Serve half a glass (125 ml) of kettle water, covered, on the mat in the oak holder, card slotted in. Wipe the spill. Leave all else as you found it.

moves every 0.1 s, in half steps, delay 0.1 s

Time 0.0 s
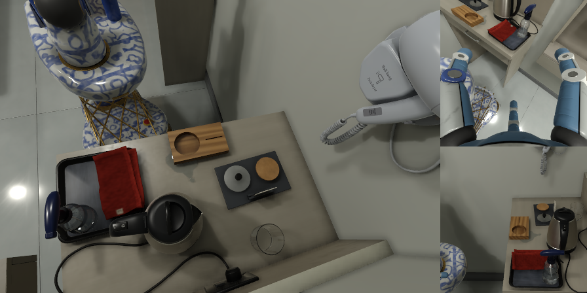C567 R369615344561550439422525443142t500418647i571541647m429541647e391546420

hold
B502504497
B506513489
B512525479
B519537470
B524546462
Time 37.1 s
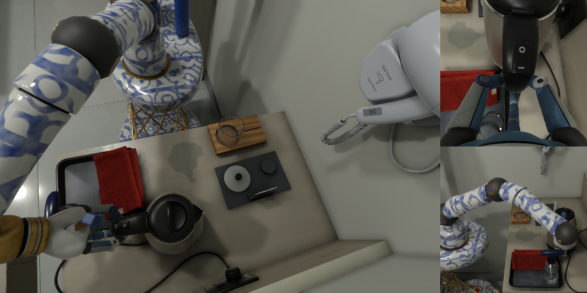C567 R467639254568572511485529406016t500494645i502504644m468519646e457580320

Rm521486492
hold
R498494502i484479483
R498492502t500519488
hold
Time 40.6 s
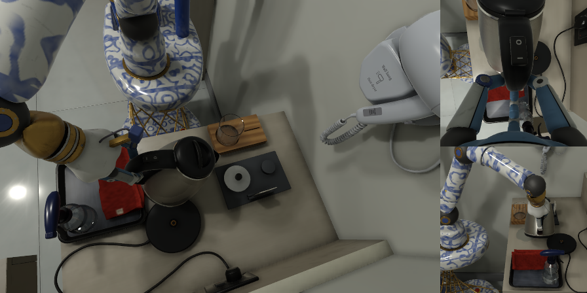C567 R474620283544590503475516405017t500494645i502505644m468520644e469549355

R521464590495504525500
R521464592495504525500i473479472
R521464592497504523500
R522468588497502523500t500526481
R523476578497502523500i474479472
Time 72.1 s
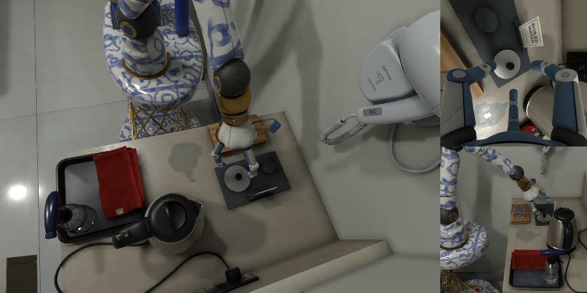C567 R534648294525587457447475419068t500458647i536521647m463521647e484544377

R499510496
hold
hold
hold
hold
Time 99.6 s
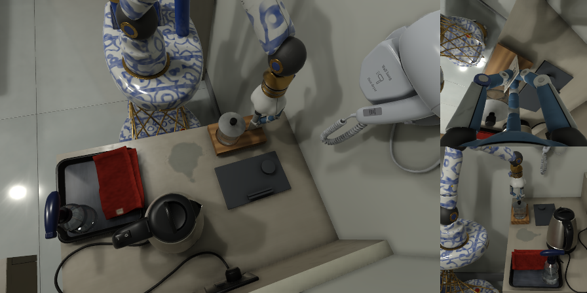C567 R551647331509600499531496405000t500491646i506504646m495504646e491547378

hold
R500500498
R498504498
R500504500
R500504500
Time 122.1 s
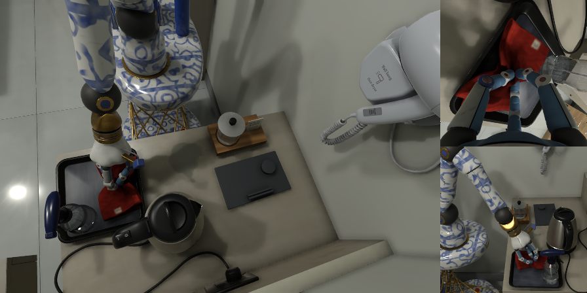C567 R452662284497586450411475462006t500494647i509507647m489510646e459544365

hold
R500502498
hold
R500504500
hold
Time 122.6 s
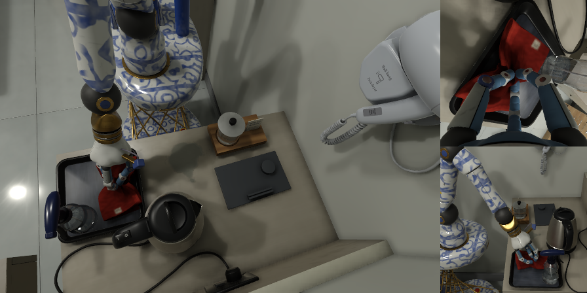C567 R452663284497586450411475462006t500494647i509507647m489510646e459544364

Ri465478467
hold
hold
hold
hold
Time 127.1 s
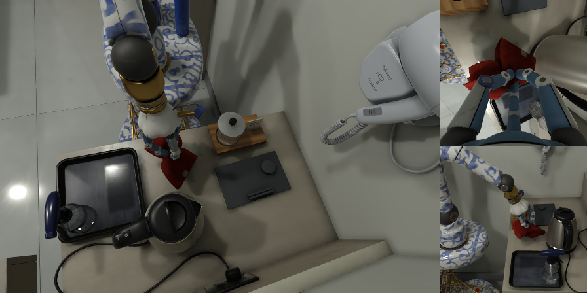C567 R489641300522593470457481412005t500494647i508507647m488508646e454540385

hold
hold
hold
hold
R500512500
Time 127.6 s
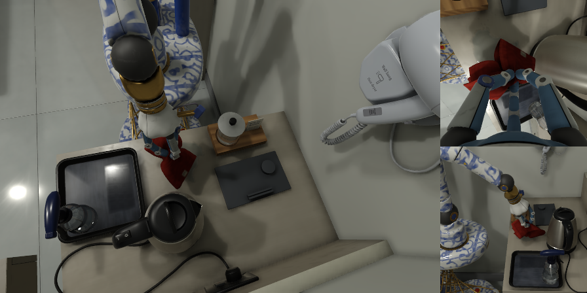C567 R489641300522593470457481412005t500494647i508507647m488508646e454540385

R500528500
R500546500
R500558500
R498564500
R498564500
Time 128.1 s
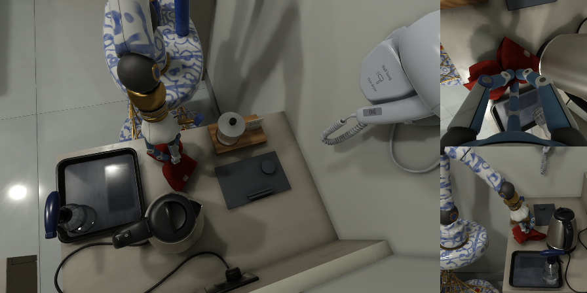C567 R489651300522593470457482412005t500494647i508507647m488508646e465540381

R498550500500500500500
R498534500
R500520500500500500500
R500514500
hold
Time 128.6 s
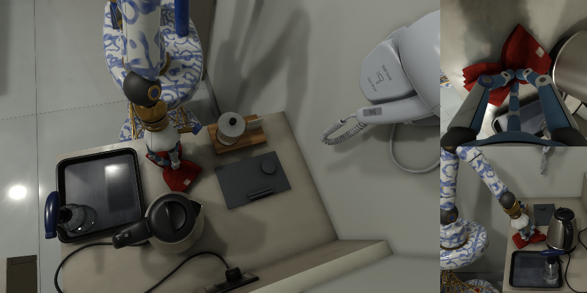C567 R489661300522593470456481412005t500494647i508507647m488508646e476543374

hold
hold
hold
hold
R508502499
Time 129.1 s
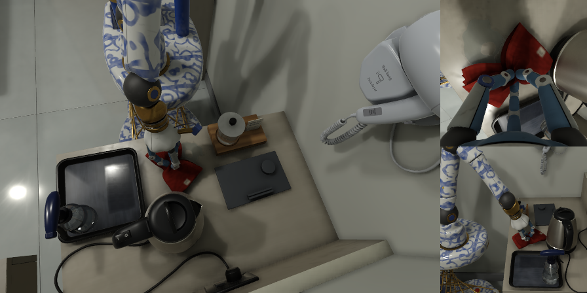C567 R488662300522593470456481412005t500494647i508507647m488509646e477543373

R515500494
R526500486
R532500481
R531500475
R529500474
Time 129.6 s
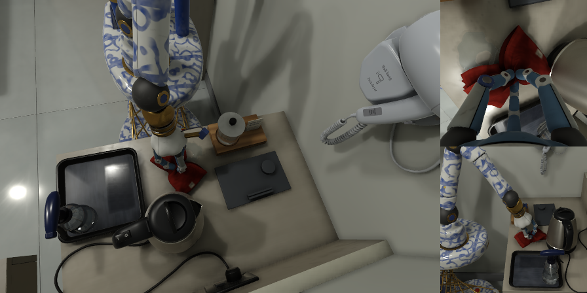C567 R493662297522593470456482412005t500494647i508507647m488508646e480544372

R531500477
R534500483
R536500495
R536500509
R529500522
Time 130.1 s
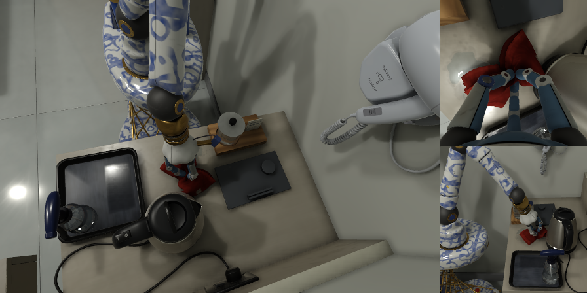C567 R501662293521593470456482412005t500494647i508507647m488509646e487547370

R521500531
R509500537
R505500538
R505500538
R507500537
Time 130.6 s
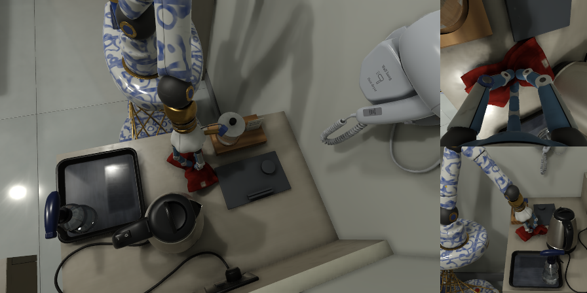C567 R505662301522593469456481412005t500494647i508507647m488509646e484545375

R507500537
R508500539
R499500536
R489500534
R478500527
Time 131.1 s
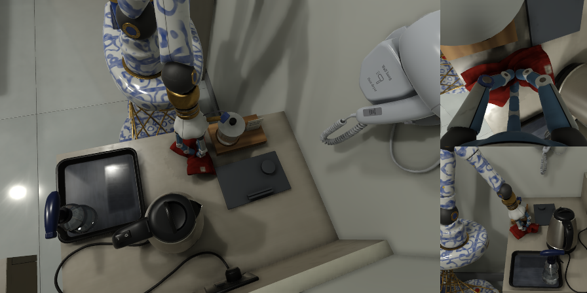C567 R505662311522593469456481412005t500494647i508507647m488509646e477542381

R471502520
R465502513
R463500507
R462500501
R463502493
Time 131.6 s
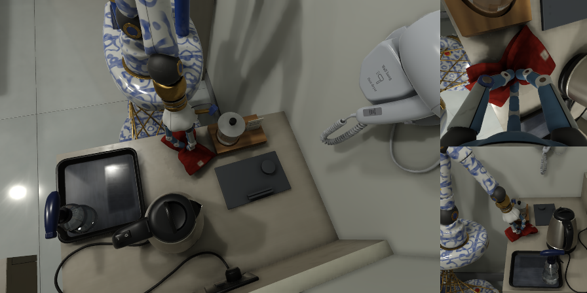C567 R496662315522593470456482412005t500494647i508507647m488509646e468540382

R468502484
R469502478
R472502474
R477502469
R485502466
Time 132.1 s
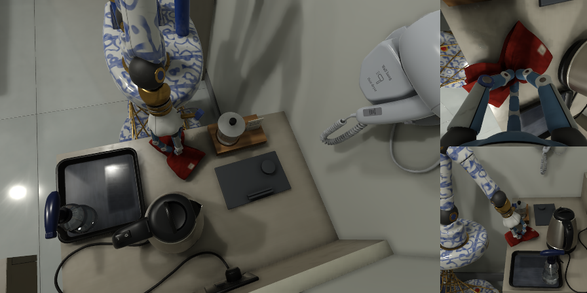C567 R489662310522593470456482412005t500494647i508507647m488509646e469540380

R491502463
R501500464
R511500464
R522502469
R528502472
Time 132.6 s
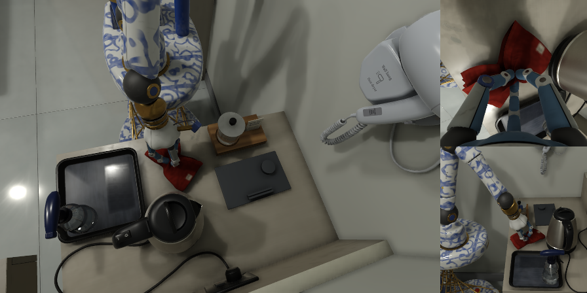C567 R489662300522593470456482412005t500494647i508507647m488509646e478543374

R533500475
R533500475
R531502473
R531502473
R534500481
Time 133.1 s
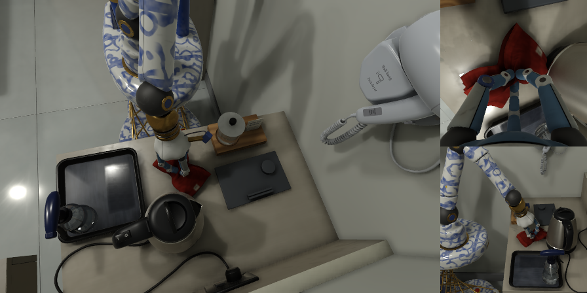C567 R496662294522593470456482412005t500494647i508507647m488509646e484546371

R537500493
R537502507
R533502518
R522500529
R515500536
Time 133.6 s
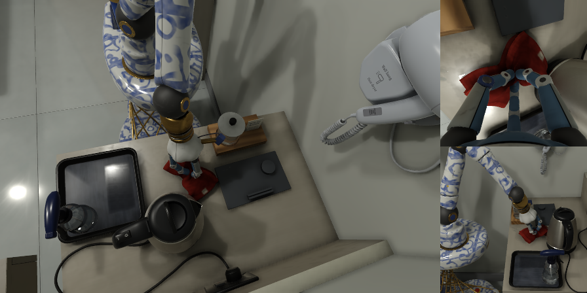C567 R503662295521593470456481412005t500494647i508507647m488509646e488547371

R508502539
R504502540
R507500537
R509500533
R496502517
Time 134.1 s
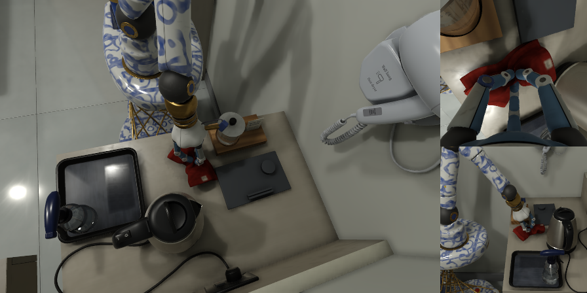C567 R505662304522593469456481412005t500494647i508507647m488509646e483544377

R478502503
R469502492
R464500487
R464502485
R468502486
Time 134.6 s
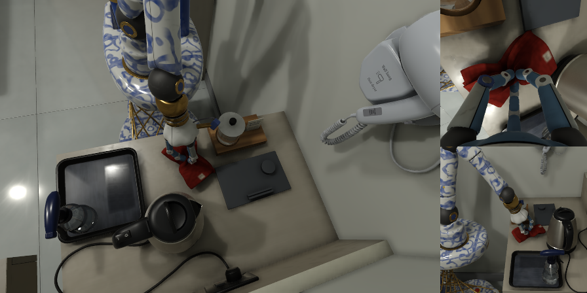C567 R499662304522593470457482412005t500494647i508507647m488509646e479543377

R474500488
R482500490
R491502495
R498502498
hold
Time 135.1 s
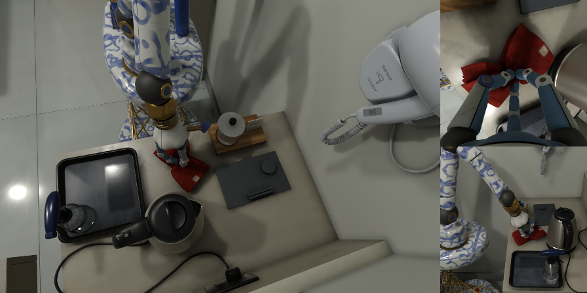C567 R494662302522593470456482412005t500494647i508507647m488509646e478543375

hold
R500490498
R500478498
R502458500
R502440500
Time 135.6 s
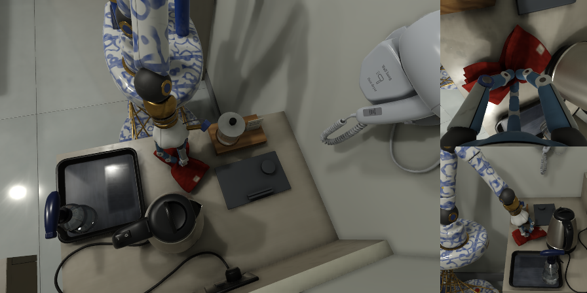C567 R494659302522593470456482412005t500494647i508507647m488509646e477542376

R498428498
R489428495
R472438488498510498500
R455452480496522499500
R442470472494532499500
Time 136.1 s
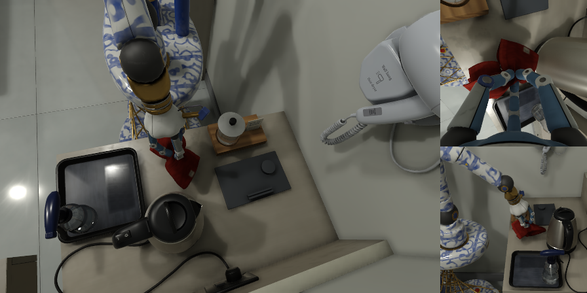C567 R490642300521592468452481414005t500494647i508507647m488509646e454540384

R431486469492536499500
R425494466492538499500
R420496465492538499500
R422498463492538499500
R424498464492538499500
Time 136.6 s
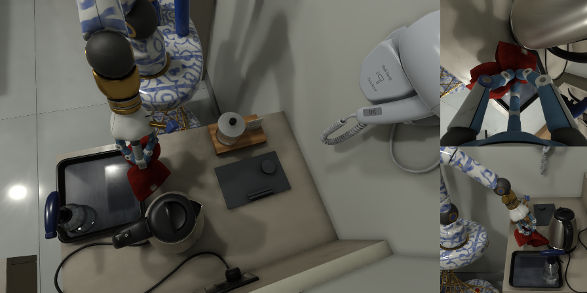C567 R470638292510590457427477436005t500494647i508507647m489510646e450540387

R427498466492536499500
R433498469492532499500
R452498476494524499500
R469498484496516501500
R485500492
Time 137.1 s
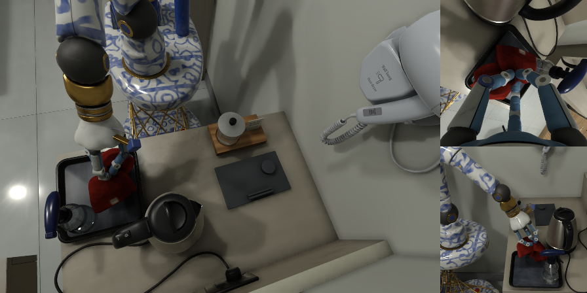C567 R454638285499587450412475460005t500494647i508507647m490510646e455540385

hold
hold
hold
hold
hold
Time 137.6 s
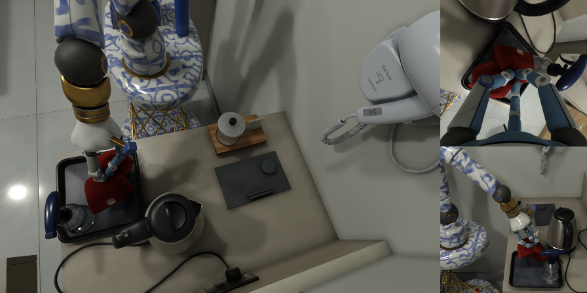C567 R452638284497586450411475461005t500494647i508507647m490510646e457540384

hold
hold
hold
hold
hold
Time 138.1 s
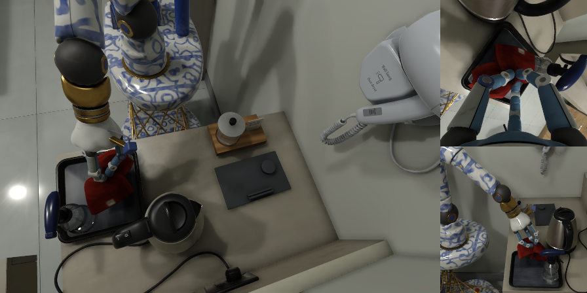C567 R452638284497586450411475461005t500494647i508507647m490510646e457540384

hold
hold
hold
hold
hold
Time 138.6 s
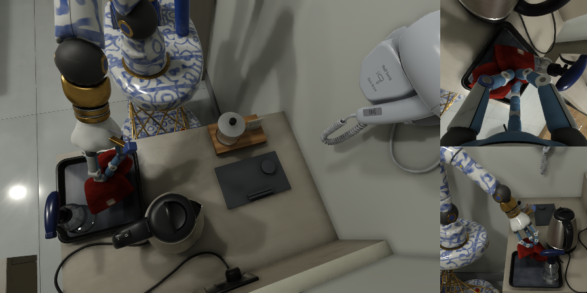C567 R452638284497586450411475461005t500494647i508507647m490510646e457540384

hold
hold
hold
hold
R500508500
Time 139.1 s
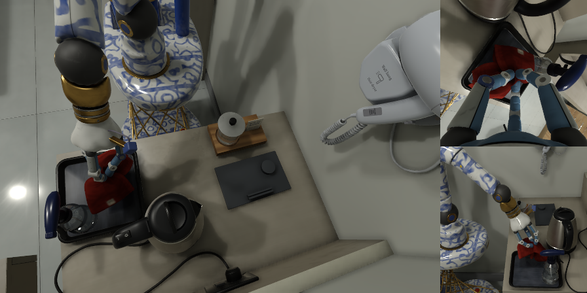C567 R452638284497586450411475461005t500494647i508507647m490510646e457540384

R500516500
R500530500
R500542500
R500548498
R498552500
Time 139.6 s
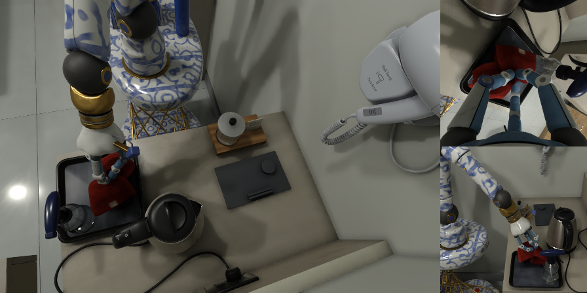C567 R453645284497586450411475461005t500494647i508507647m490510646e463540380

R498552500
R498546500
R498534500500502500500
R498522502
R500510502
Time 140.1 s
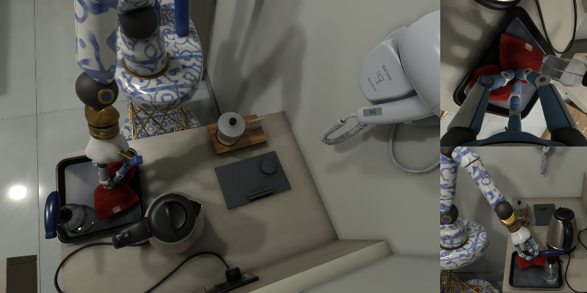C567 R452657284497586450411474462005t500494647i508507647m490510646e466543369

hold
R500500500
hold
hold
hold
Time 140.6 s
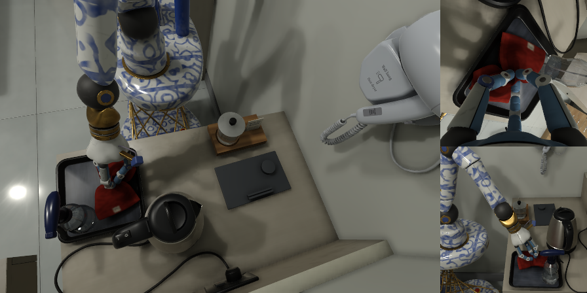C567 R452657284497586450411475462005t500494647i508507647m490510646e466543369

hold
hold
Rt500524483i471481474m526480478
Rt500499495i494495492m505493493
Rt500471499i521510499m480507500
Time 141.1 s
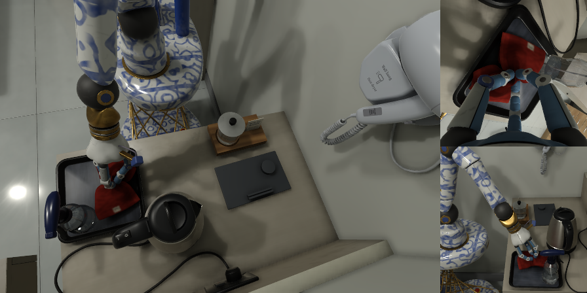C567 R452657284497586450411475462006t500493647i509507647m489510646e466543369

Rt500467500i529516500m473512501
Rt500466500i531518502m470515502
Rt500484500i516510501m485508501
Rt500495500i506503500m495503500
hold
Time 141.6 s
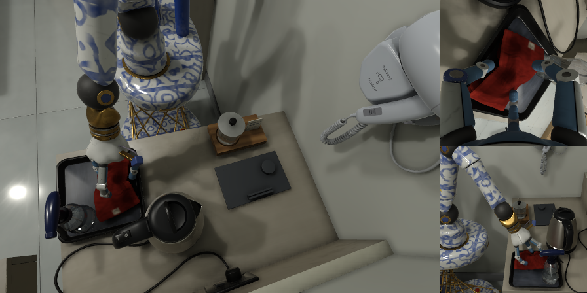C567 R452657284497586450411475462074t500454646i538522647m461522647e466543369

Rm501500500
Rt500501500
hold
hold
hold
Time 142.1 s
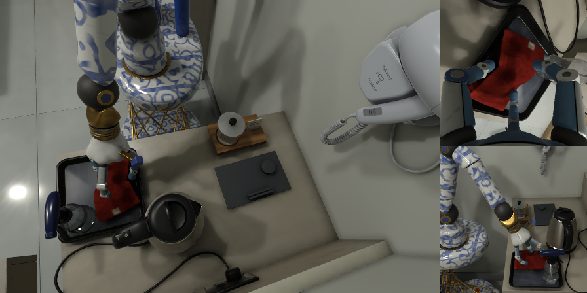C567 R452657284497586450411475462073t500456647i539522647m461522647e466543369

hold
hold
hold
hold
hold
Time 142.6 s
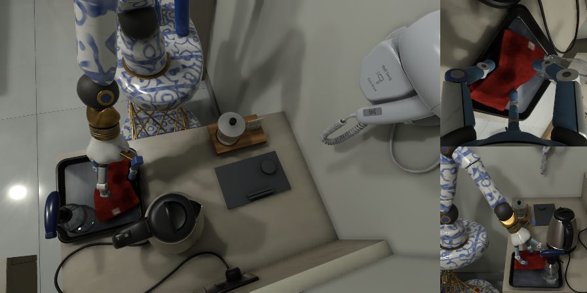C567 R452657284497586450411475462073t500456647i539522647m461522647e466543369

hold
hold
hold
R500486500t500497500i503502500m497501500
R502472500t500491500i508505500m492504500
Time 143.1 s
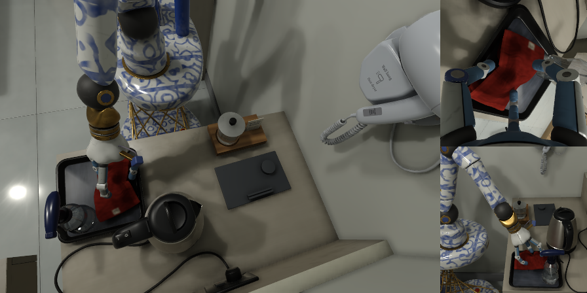C567 R452657284497586450411475462073t500456647i539522647m461522647e466543369

R504456499500498500500t500486500i512507500m488507500
R502446498t500483500i514509500m485509500
R500442498t500487500i512507500m488507500
R500444500
R502446502500500500500
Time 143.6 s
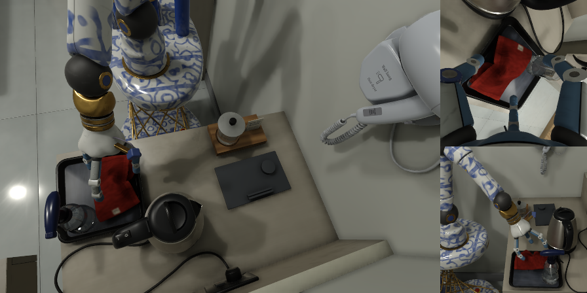C567 R453645284497587450411475461112t500436647i555532647m444532647e465541378

R517438508501502496500
R536424513503506492500
R558420522503510490500
R581432531504512485500
R594454535504512483500
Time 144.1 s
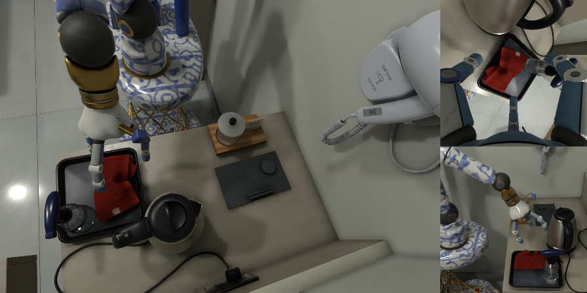C567 R462627287500587451408481465116t500434647i557533647m443533647e446540390

R602472538506510483500
R607486540506508483500e504500501
R611496539506508483500e511498494
R611500539504508485500e521496491
R609502539504508487500e529496490
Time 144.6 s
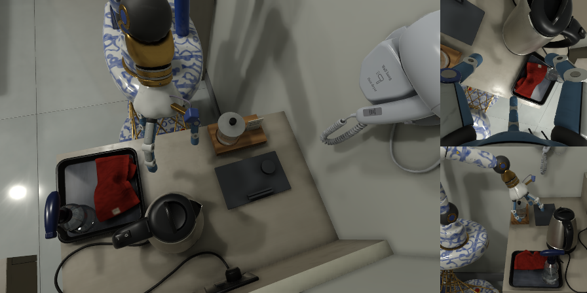C567 R489621297508588454403495474116t500434647i557533647m443533647e445540393

R609502539504508485500e531496490
R609502539506508485500
R609502539506508485500
R609504539504508485500
R607508540504506485500
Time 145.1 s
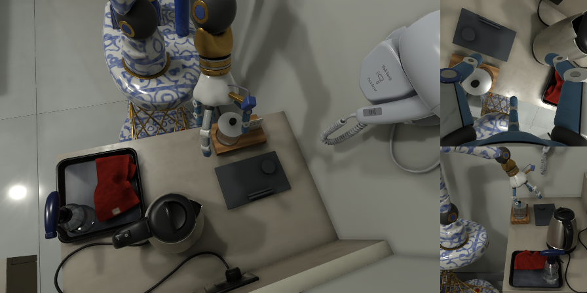C567 R521621307515588456402509484116t500434647i557533647m443533647e457539389

R606512538504506487500
R606518536503506490500
R606524536503506490500
R604526538503504490500
R602526536503504490500
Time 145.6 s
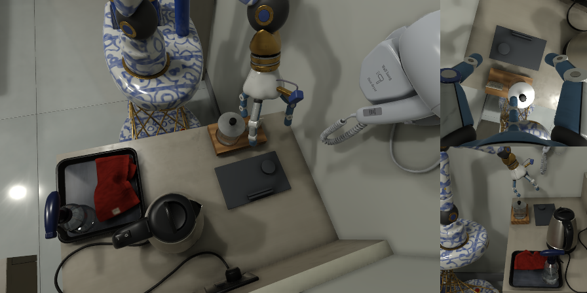C567 R546626315520588456402517489116t500434647i557533647m443533647e469540385

R602528534503504490500
R598536533503506490500
R566546523501504492500
R532554512e543514506
R506540501e525508509
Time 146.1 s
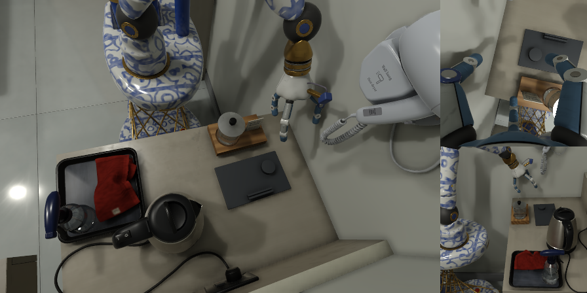C567 R569636322524587457403524494116t500434647i557533647m443533647e488545382

hold
R498502498
hold
hold
hold
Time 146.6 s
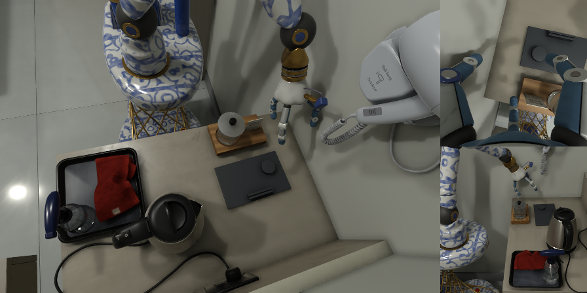C567 R569639322525587457403525494116t500434647i557533647m443533647e491546383

hold
hold
hold
R500508498
R499522496
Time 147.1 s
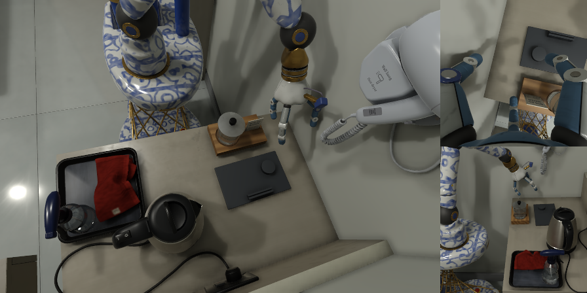C567 R569639322525587457403525494116t500434647i557533647m443533647e491546383

R501540492
R501554490
R499558490
R493554493
R487540496e521512507
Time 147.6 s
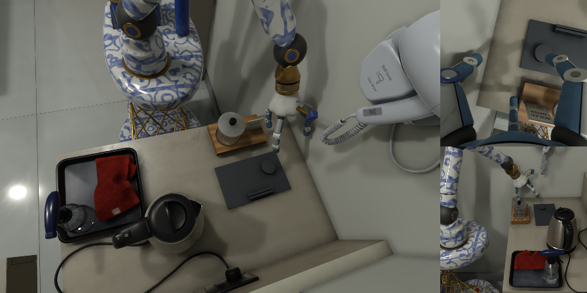C567 R569651320525587457403524494116t500434647i557533647m443533647e498549383

R483528494e513508508
R481514493e505502507
R479506491e497498505
R472502490e492496503
R464502487m501505500e488494504
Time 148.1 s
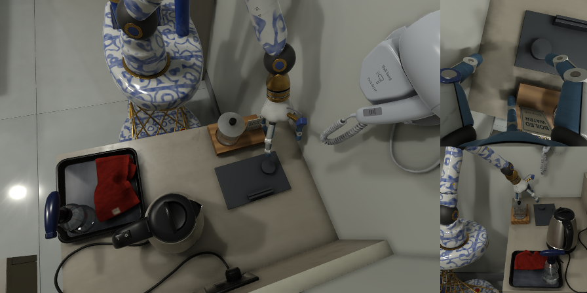C567 R565656319525587457403525494115t500434647i557533647m441526647e500550384

R455502482m502509500e486492502
R453502480m502510499e484492500
R451502481m502511499e482490501
R451502481m500509499e482490499
R451502483m501510499e479492497
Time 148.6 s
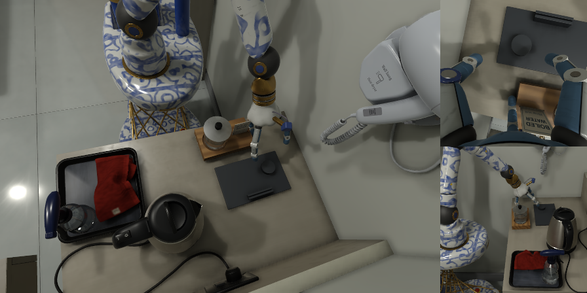C567 R554657315525587457403525495115t500434647i557533647m442530647e496548385

R451502481m501510499e477492493
R451502481
R451502481m501510499
R453502482
R455502482m502509499
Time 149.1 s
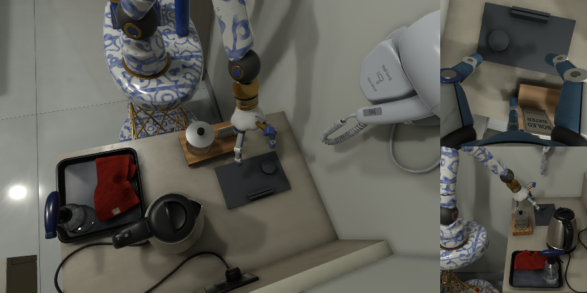C567 R543657311525587457403525495116t500434647i557533647m442533646e490546383

R464502487
R477500491
R485500496m501506500
R492502497
Rm501504500
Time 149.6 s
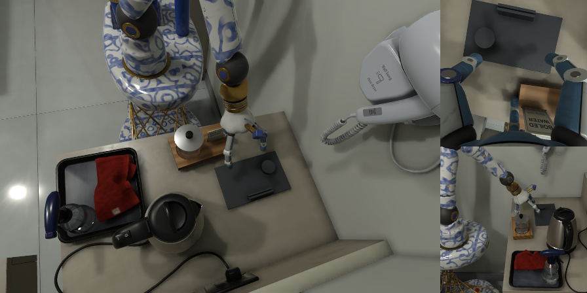C567 R537657309525587457403525495117t500434647i557533647m443535646e486544381

hold
R498500498
R504500501m501503500
R510494503
R513460506
